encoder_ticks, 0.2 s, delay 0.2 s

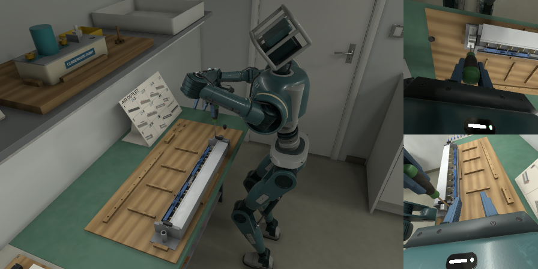R joints 53 42 -56 106 -75 56 -44, 440 -19 1016, 0 87 -50, 100 0 0, 44. L joints 119 22 -107 119 113 -73 84, 329 41 1043, -2 0 -100, 9 100 0, 29. Torso joints 417. Base. Camera -116 1262 1828, 32 -75 -58, -93 -37 -3
2656,2526,1409,3256,1195,2687,1543,44,3406,2304,826,3402,3332,1215,3001,29,417,0,0,2048

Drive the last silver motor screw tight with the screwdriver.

2655,2526,1409,3257,1195,2685,1541,44,3486,2277,748,3410,3382,1291,3562,0,418,0,0,2048
